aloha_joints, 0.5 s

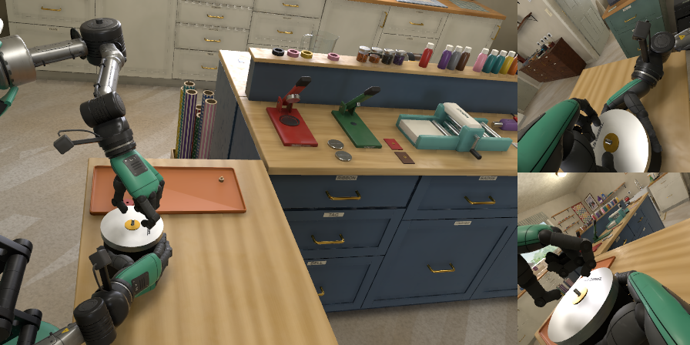R joints -1 49 -7 124 -71 41 -163, 398 -86 929, -24 94 -26, 97 25 1, 96, tips 15 -13 122, 21 111 122, 4 108 126, -12 107 122, -28 101 103. L joints 110 29 -91 121 72 -64 53, 400 -78 989, 0 0 -100, -69 72 0, 26, tips 16 -20 107, 16 -77 107, 6 -44 74, -9 -41 64, -22 -39 59. Torso joints 219. Camera 398 -789 1622, 26 79 -56, 97 -19 17
[1.920, 0.508, -1.591, 2.110, 1.260, -1.111, 0.919, 0.27, 0.016, -0.020, 0.107, 0.016, -0.077, 0.107, 0.006, -0.044, 0.074, -0.009, -0.041, 0.064, -0.022, -0.039, 0.059, -0.023, 0.863, -0.122, 2.162, -1.234, 0.724, -2.851, 1.00, 0.015, -0.013, 0.122, 0.021, 0.111, 0.122, 0.004, 0.108, 0.126, -0.012, 0.107, 0.122, -0.028, 0.101, 0.103, 0.219]

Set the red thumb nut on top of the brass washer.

[1.953, 0.509, -1.540, 2.092, 1.333, -1.148, 0.885, 0.25, 0.016, -0.019, 0.107, 0.016, -0.074, 0.107, 0.006, -0.044, 0.073, -0.009, -0.041, 0.065, -0.022, -0.039, 0.059, -0.017, 0.867, -0.128, 2.163, -1.239, 0.722, -2.841, 0.96, 0.014, 0.014, 0.125, 0.021, 0.096, 0.127, 0.004, 0.091, 0.128, -0.012, 0.093, 0.125, -0.028, 0.101, 0.103, 0.219]
